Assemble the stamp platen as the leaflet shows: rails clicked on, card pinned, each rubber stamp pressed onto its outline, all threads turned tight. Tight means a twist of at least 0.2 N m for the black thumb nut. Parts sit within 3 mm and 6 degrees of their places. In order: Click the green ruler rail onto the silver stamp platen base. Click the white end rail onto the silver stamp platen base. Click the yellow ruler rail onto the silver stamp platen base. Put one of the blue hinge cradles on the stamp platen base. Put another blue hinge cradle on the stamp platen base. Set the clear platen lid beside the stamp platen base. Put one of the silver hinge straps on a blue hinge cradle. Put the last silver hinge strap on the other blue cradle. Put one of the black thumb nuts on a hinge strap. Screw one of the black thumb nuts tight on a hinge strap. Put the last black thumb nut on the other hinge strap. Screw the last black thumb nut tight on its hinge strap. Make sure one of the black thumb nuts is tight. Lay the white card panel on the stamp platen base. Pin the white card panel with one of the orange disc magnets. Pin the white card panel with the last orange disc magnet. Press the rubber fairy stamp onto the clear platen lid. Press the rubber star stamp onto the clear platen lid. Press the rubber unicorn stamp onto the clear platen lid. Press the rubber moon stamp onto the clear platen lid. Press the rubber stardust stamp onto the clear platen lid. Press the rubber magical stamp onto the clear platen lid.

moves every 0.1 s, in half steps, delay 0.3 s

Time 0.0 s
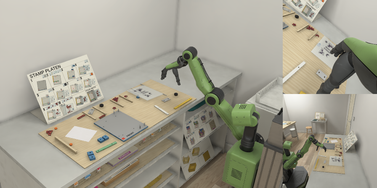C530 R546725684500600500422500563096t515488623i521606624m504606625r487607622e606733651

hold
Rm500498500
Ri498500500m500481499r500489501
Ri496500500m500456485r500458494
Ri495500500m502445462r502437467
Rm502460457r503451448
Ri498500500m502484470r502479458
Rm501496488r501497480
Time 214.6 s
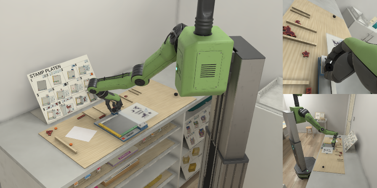C530 R462758655504600508595494531017t513532624i524564625m506564625r489543556e496680615

Rt504513496i499493498m500494498
R501498502500496500500t501505498i500497499m500498499
R502496501501490502500t499500500i500501500m500501500
R502496501501480502500t499499500i500502500m500503500
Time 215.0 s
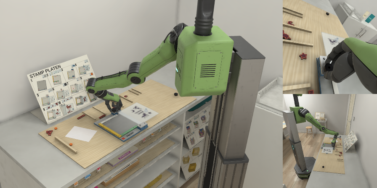C530 R462758655504600509596494528017t514531624i523564625m506563625r489543556e496680615

R502498501497468503500t500498500i500503500m500503500
R502500501488444501500t500497500i500504500m500504500
R503500503481418499500
R503500503484406500500m500501500
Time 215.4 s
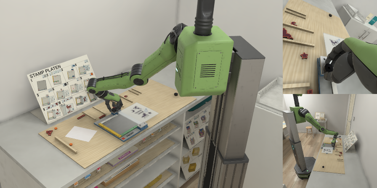C530 R462757655502600509592495538022t513528624i524565625m506566625r489543556e504685617

R500500500490402503500t501498500r500499503
R499500498495402504500
R499502498501404504500r500499504
R499502498505404503500t501500500r500499505
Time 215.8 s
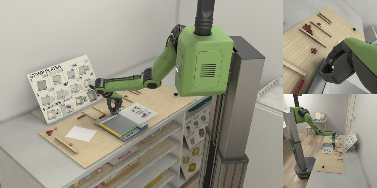C530 R463757655500600498554502584028t513526624i524569625m506569625r489543556e523691623

R499502496508404500500r500499505
R499500496511404495500m501500500r500499504
R498502494517404493500
R498502494521404492500r500500502
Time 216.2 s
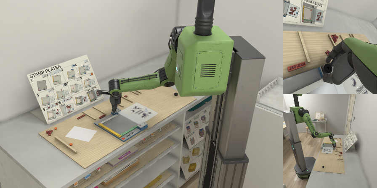C530 R463757655500600499483501599029t514525624i524569625m506569625r490541562e542689631

R501502496524408496500
R501502498516440498500
hold
R500500500
